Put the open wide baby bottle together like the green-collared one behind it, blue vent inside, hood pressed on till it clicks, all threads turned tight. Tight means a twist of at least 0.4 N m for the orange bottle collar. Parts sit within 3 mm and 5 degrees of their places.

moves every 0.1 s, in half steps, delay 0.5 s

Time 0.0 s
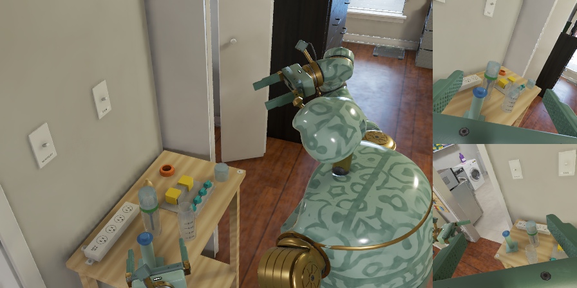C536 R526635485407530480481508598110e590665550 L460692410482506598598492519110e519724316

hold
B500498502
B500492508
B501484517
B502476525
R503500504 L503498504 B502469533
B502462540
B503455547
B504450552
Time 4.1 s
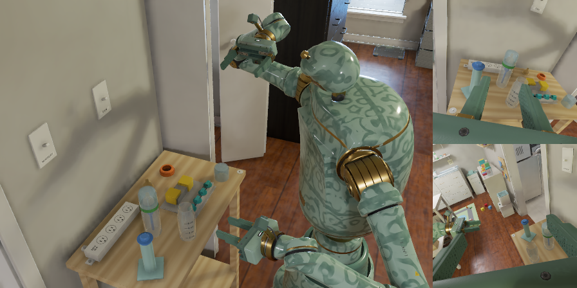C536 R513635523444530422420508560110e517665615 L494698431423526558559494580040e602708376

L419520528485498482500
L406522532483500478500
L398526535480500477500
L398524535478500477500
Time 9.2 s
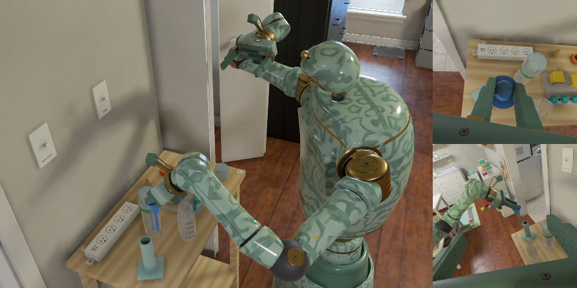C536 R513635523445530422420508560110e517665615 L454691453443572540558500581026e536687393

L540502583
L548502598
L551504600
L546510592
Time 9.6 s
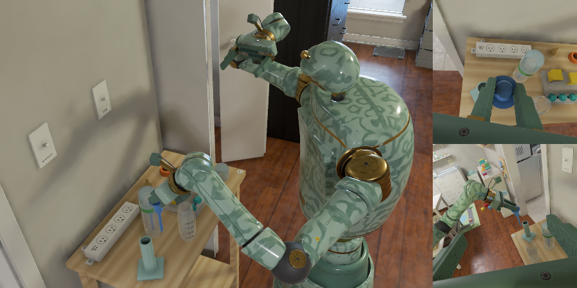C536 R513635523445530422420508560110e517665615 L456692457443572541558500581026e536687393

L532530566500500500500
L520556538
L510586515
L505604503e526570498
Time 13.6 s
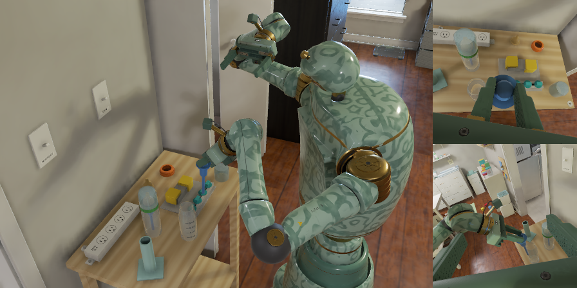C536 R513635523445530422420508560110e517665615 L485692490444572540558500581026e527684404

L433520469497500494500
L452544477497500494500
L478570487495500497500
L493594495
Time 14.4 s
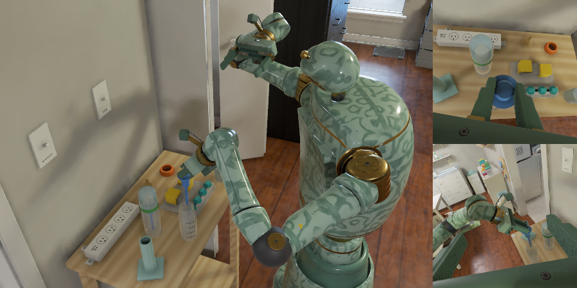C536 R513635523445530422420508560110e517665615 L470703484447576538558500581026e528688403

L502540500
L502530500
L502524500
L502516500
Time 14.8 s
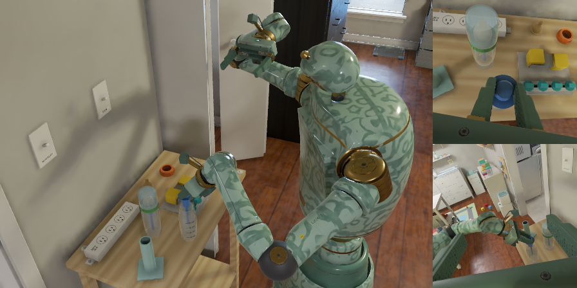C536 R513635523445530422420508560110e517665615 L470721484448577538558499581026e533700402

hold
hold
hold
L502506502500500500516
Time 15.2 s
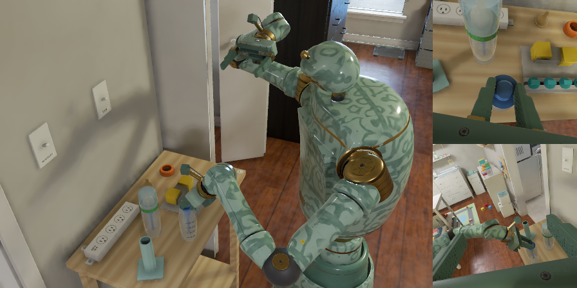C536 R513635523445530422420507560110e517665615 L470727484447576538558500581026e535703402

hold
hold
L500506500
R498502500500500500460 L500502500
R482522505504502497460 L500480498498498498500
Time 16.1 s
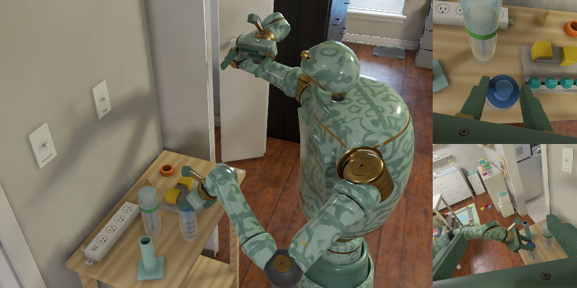C536 R513635523445530422420508560104e517665615 L470728484447576538558500581042e535704402

R430590518513508492500 L461468415500490500500
R430592518513508492500 L456486403500490500500
R430590518513508492500 L455496399500492500500
R430590518513508492500 L453500400500492500500
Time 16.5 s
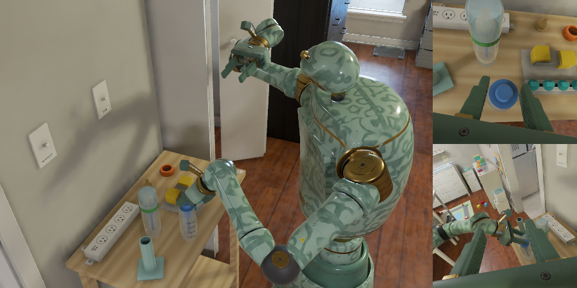C536 R505646525443535425422507562054e521675619 L469718480446576536556500583042e533697400

R432588518511508492500 L456500403500492500500
R432590518511508492500 L459500409500492500500
R430590520511508492500 L464502418500494500500
R432588520513508492500 L476512445500494500500
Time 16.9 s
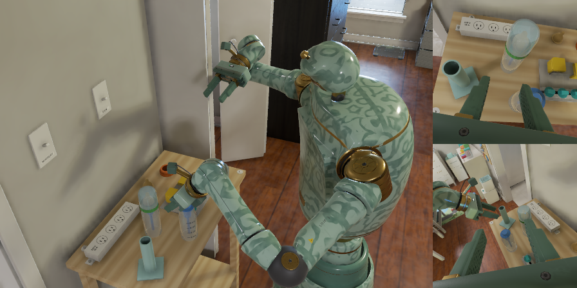C536 R488667529442546433426505567054e526685624 L459712460444576532550500587042e538694393

R432588518513508492500 L488520469
R432590518511508490500 L496518488
R430588518511508490500 L499506496498498500500
R432586518511508490500
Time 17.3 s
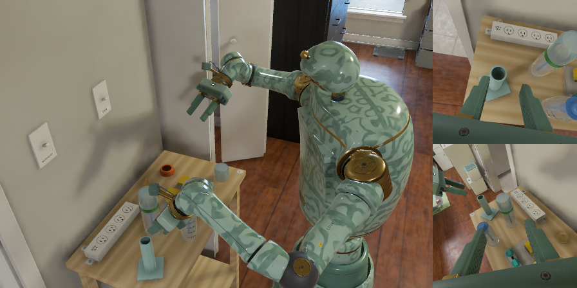C536 R473686533442554440430504571054e528691624 L450713441443576530545499589042e541692389

R432586518511508492500
R432586518511508490500
R432586518511508490500
R432586518511508490500
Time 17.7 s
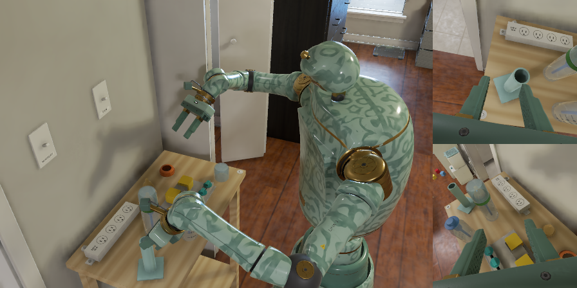C536 R459705536443563447434503575054e527697621 L448716437442576528543500590042e542693389

R432586518511508490500
R434584518509508491500
R439582515509508493500
R459570510507506495500
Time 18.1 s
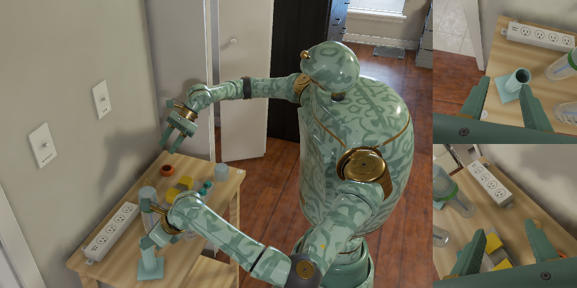C536 R444724540446571455438502578054e523702615 L448716437442577528543500590042e542693389

R479552505505504495500
R492528501
hold
R502498500
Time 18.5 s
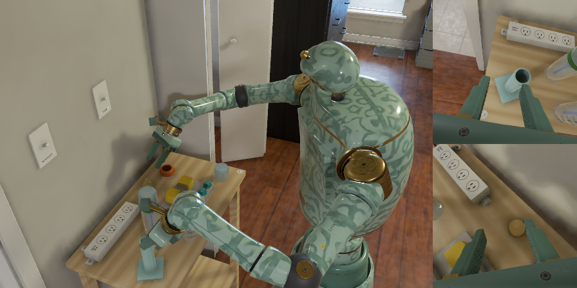C536 R432740543449577462441501581054e518706605 L448716437442577527543500590042e542693389

hold
R502500500
R503504492
R506512483
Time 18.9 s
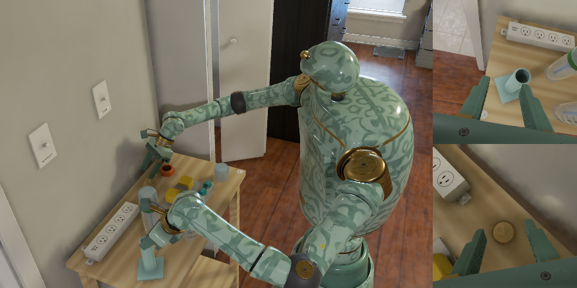C536 R428750544450580465443500582054e517708601 L448716437442577528543500590042e542693389

R502530484
R494544489
R491548491
R491540493
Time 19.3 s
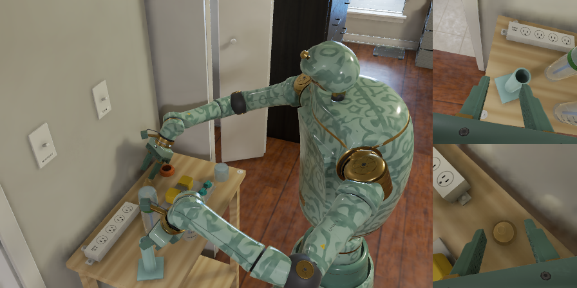C536 R428751544450580466443500582054e517708601 L448716437442577528543500590042e542693389

R497524496
hold
hold
R500498500500500502480
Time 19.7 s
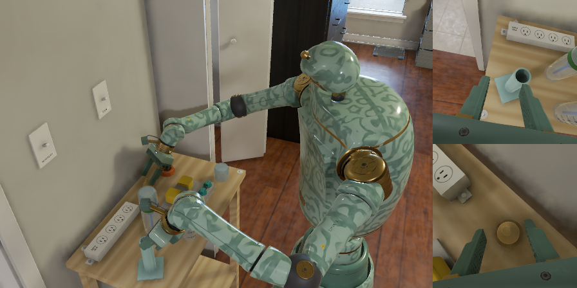C536 R427757541450580466443500582054e516711597 L448716437442577528543500590042e542693389

hold
hold
R500498500500500500497
hold
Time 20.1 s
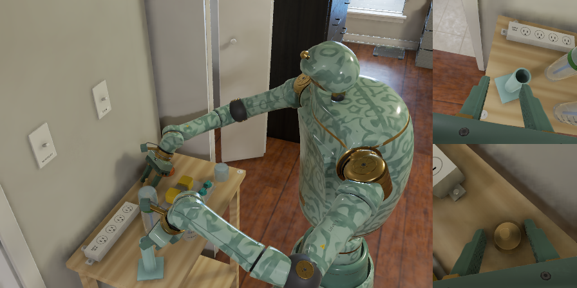C536 R427762540450580465443500582054e516713595 L448716437442577528543500590042e542693389

R502498500
R502498500500500500496
R502498502500500500509
hold
hold
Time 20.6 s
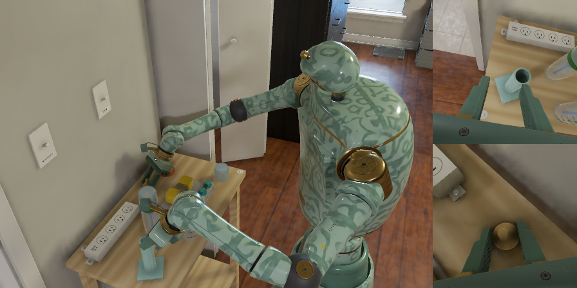C536 R427762540450579466443500582034e516713595 L448716437442577528543500590042e542693389

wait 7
R503474495500496500500
R510450486500492500500
R525438466500484500500
R541440446500476500500
R551442430500472498500
R556446425500472498500
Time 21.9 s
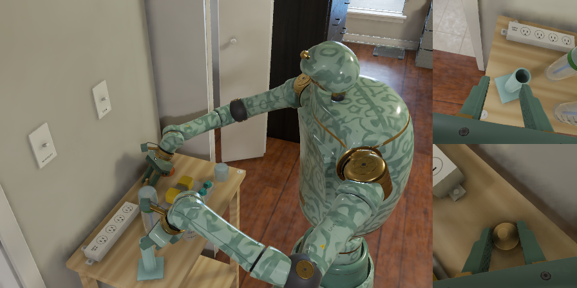C536 R427760540450579465442500582034e516712596 L448716437442577528543500590042e542693389

R559446421500470498500
R559446421500470500500
R557446421500470500500
R558446423500472498500
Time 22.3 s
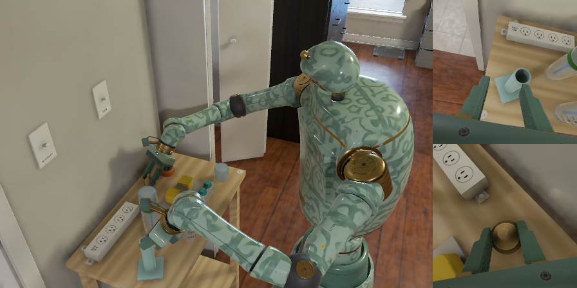C536 R434748530456579458431499572034e515707598 L448716437442577528543500590042e542693389

R558446423500472498500
R558446423498472500500
R558448425500472500500
R555452430500472498500e482482458
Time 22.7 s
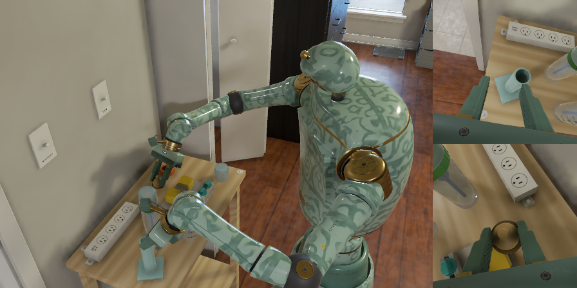C536 R446737514465579450417499556034e512703596 L448716437442577528543500590042e542693389

R546458441500478500500e484486462 Le500508502
R534468457500484500500
R517484479
L500498500
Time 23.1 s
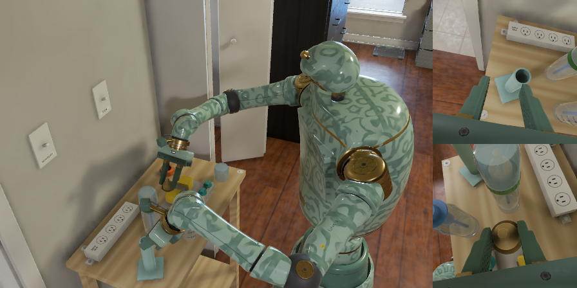C536 R458726498476579444408500539034e507699589 L448716437442577528543500590042e542693389

R502498500
R502498500498500500500
hold
R500500502
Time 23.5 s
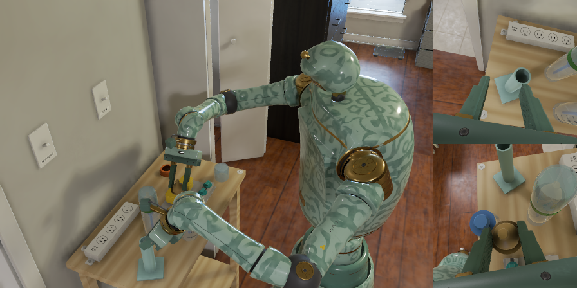C536 R465719489483580442404500527034e505696583 L448716437442577528543500590042e542694389

hold
hold
R512500482
R523504462
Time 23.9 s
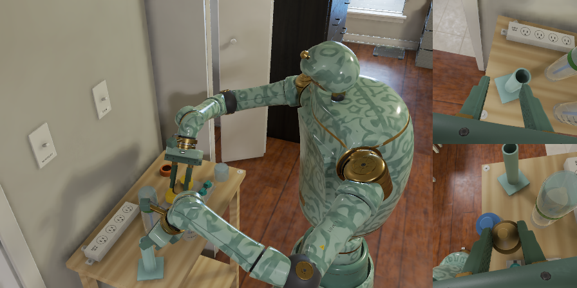C536 R465719489484579441404500527034e505696583 L448716437442577528543500590042e542694389

R530508453
R529512460
R519522475
R508530489500498500500
R502528498
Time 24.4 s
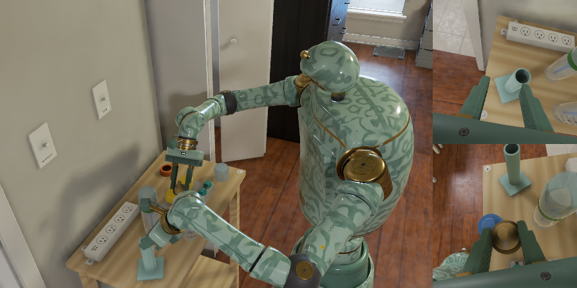C536 R468720484484579441404500527034e504696581 L448716437442577528543500590042e542694389

R502522500
R500512502
hold
hold
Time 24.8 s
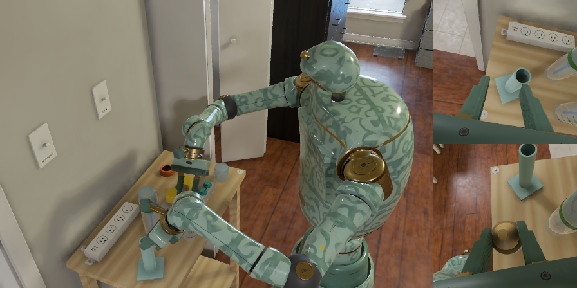C536 R471725479484579441404500526034e505699577 L448716437442577528543500590042e542694389

hold
R502498500500500500516
hold
hold
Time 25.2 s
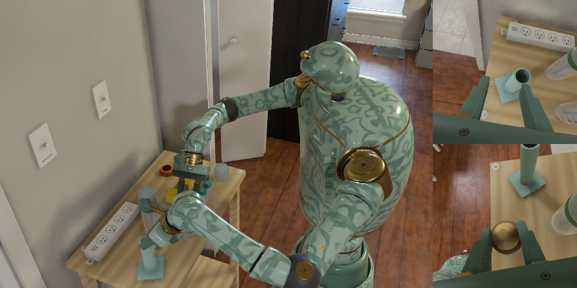C536 R471727480484579441403500526034e505701577 L448716437442577528543500590042e542694389

hold
R500486502 L509506509503504504540
R501462504502500500500 L524518523506510511540
R497450519508502499528 L536530537509516519540
R490462540514502496500 L545536548511522523500
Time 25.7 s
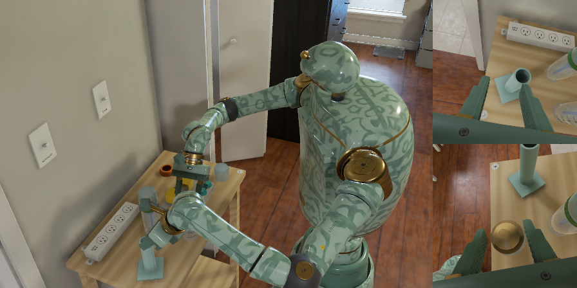C536 R471727480484579441403500526050e505701577 L448716437442577528543500590042e542694389

R481488565518500495500 L550542553515524522500
R472514589519500493500 L554544555517524522500
R470530603521500493500 L554542555518524524500
R469536609521500493500 L554542553518524524500
R469538609521500495500 L556542555519526521500
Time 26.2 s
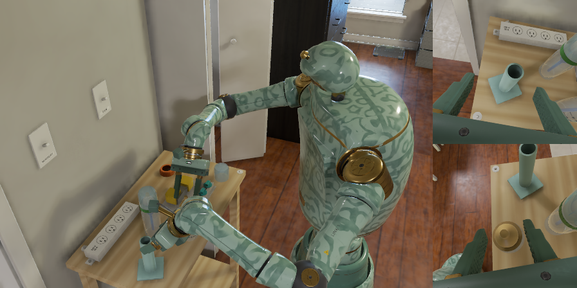C536 R470719483485582445404500527078e503694578 L454721443437568538552500585084e549702386

R469536608521500495500e512492541 L556542555519526519500
R469534608521500495500 L556542555521524517500
R469536609523500493500 L556542553521524517500
R469534609523502495500 L541534549518520516500
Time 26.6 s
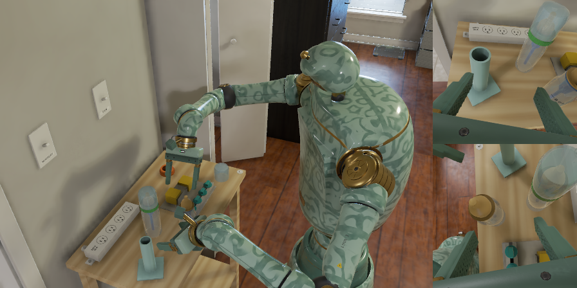C536 R465723500488589456404500526078e504689589 L464729453435554554564500577084e562712385

R469534608521502495500 L518526544516516512500
R469534608521500495500 L503516534511510506500
R469534609521500493500 L498506516505504503500
R471534605521500495500 L501500504
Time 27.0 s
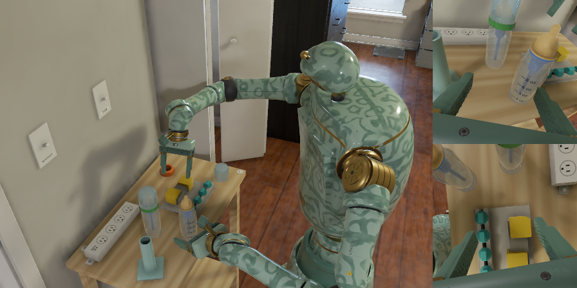C536 R457732526492596471403500526078e507687597 L477739466441534573578500563084e571719386

R472534599521500495500
R479538576520500495500
R488544544514500498500
R495538521508500499500
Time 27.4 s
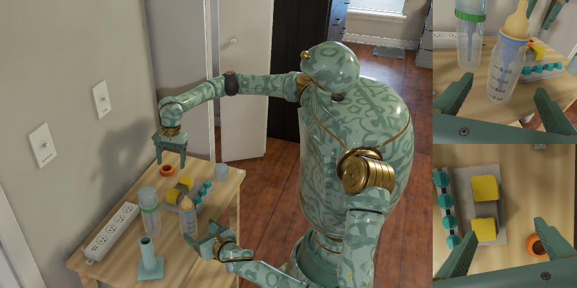C536 R451740548497599486404501526078e509685601 L479743472445524580582500557084e572726391

hold
hold
R502498498
hold
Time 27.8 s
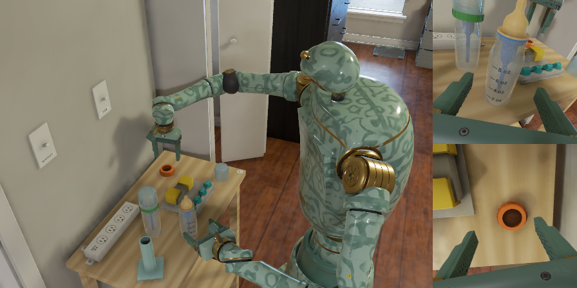C536 R446747563500600498404501526078e508685600 L479743472444524580582500557084e572726391

hold
R497516494 L486508518
R497532490 L471518537
R497544492 L463524550
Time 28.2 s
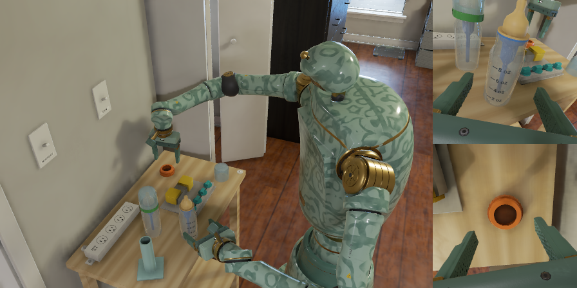C536 R446751565501600500404501526078e508686600 L479743472445524580582500557084e572726391

R497546496 L463524552
R500542498 L468522547
R500534500500500502500 L473518538
R502520500 L485512522
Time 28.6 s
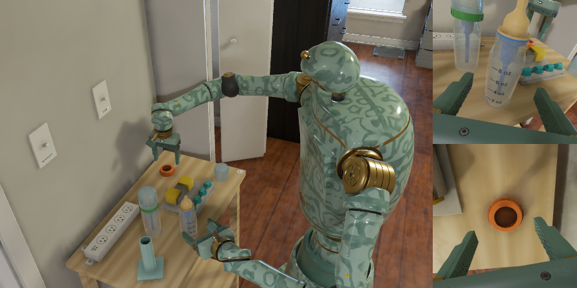C536 R445754564500600500404501526078e508688598 L476745476445524580582500557084e568728394

L495504509
hold
R500498500500500500476 L502498500500500500470
R500500500
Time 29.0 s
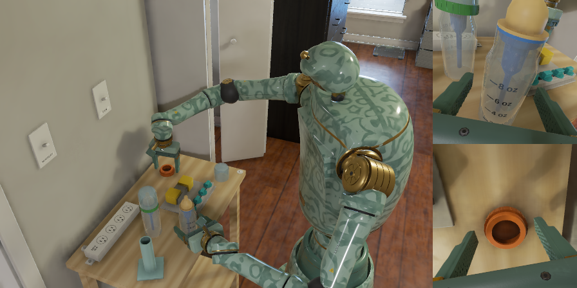C536 R445764563500600500404500527078e508692596 L468750486445524580582500557084e561731403

hold
L502498500500500500497
hold
R502500500500500500496 L502498500500500500496
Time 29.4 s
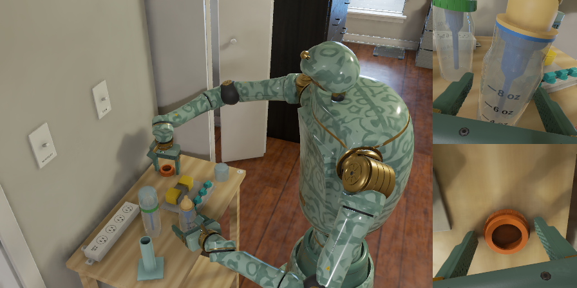C536 R445764563500600500404500527060e508693595 L468750487445524580582500557056e560732404

hold
L500500500
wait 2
R500472500500494500500
R502442498500484500500
R502410488500464500500
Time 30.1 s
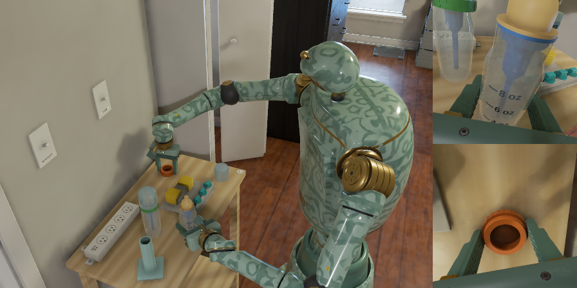C536 R445764563500600500404500527058e508693595 L468750487445524580582500557056e560732404

R506396473502444498500
R509392452502432498500
R514398431502426498500e487446478
R519416410502428498500
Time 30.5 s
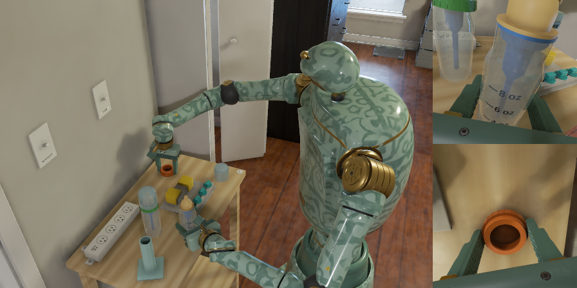C536 R445760563500600500403500523058e508690597 L468750487445524580582500557056e560732404

R521432396500430498500
R524450385500434500500
R523460381500436500500
R525464379500438500500
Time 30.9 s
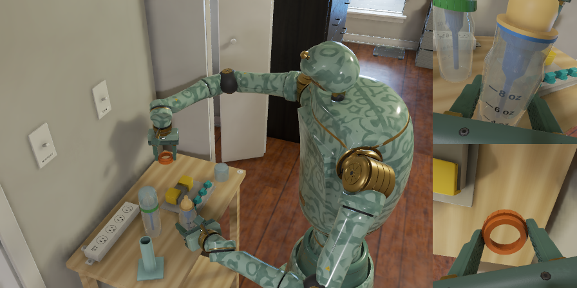C536 R446740556500600500402500483058e506678596 L468750487445524580582500557056e560732404

R525464379500440500500
R523466381500440500500
R523466381502440500500
R525464379500440500500
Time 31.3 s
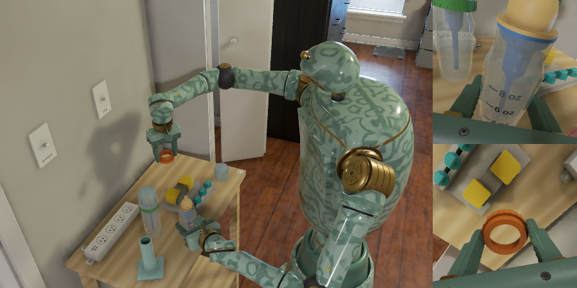C536 R452726531500600500426500433058e502670583 L468750487445524580582500557056e560732404

R526466383500442500500
R522472400500448500500
R517480419500454500500
R511502448500466500500
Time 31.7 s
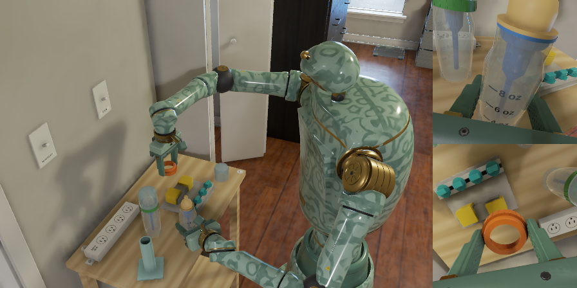C536 R457719506500600500462500408058e500664564 L468750487445524580582500557056e560732404

R506520471500476502500
R503518490
hold
hold
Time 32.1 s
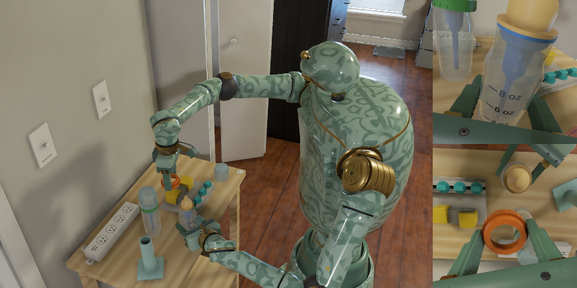C536 R462713485500600500499500400058e504661543 L468750487445524580582500557056e560732404

hold
R524506501e491508522
R546516499500500498500
R553528501
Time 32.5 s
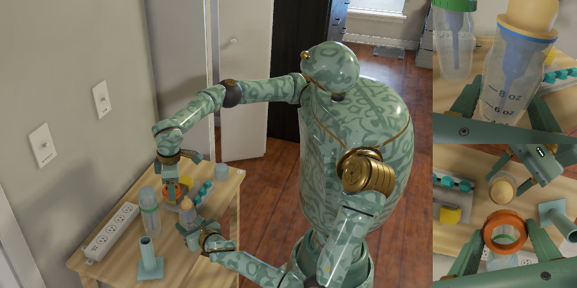C536 R462716481500600500510500400058e505662539 L468750487445524580582500557056e560732404

R546540499
R528546500
R510544501
R500536500
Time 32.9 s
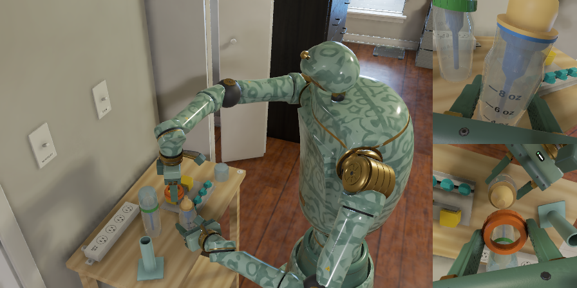C536 R468718481500600500510500400058e504664543 L468750487445524580582500557056e560732404

R500528500
R500524500
R502522502
R502512502
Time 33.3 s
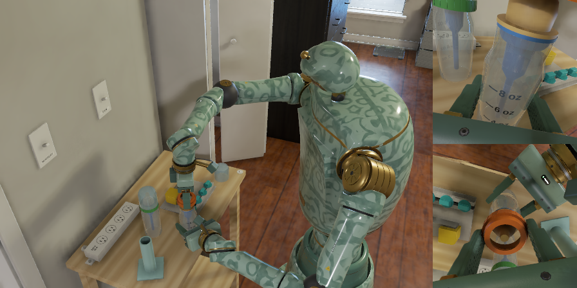C536 R473726481500600500510500400058e502668547 L468750487445524580582500557056e560732404

R500506502500498502505
hold
hold
R500506500502500500500
